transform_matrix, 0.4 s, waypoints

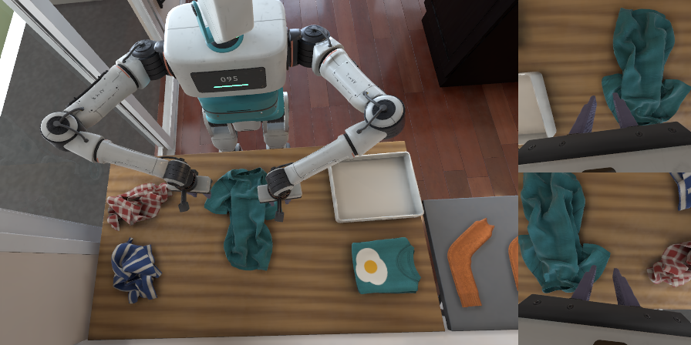R 394 -158 919, 0 0 -100, -14 -99 0, 40. L 436 122 919, 0 0 -100, 8 -100 0, 40. Base. Camera 636 110 1899, -30 -5 -95, 4 100 -7
right matrix: 0.991 -0.136 -0.001 0.394 -0.136 -0.991 -0.001 -0.158 -0.001 0.001 -1.000 0.919; gripper: 0.040
left matrix: 0.997 0.081 -0.002 0.436 0.081 -0.997 0.001 0.122 -0.002 -0.001 -1.000 0.919; gripper: 0.040
base: 0.000 0.000 0.000

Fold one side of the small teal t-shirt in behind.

right matrix: 0.924 -0.382 -0.002 0.361 -0.382 -0.924 -0.003 -0.135 -0.001 0.004 -1.000 0.877; gripper: 0.037
left matrix: 0.974 0.228 -0.001 0.399 0.228 -0.974 0.002 0.107 0.000 -0.002 -1.000 0.877; gripper: 0.037
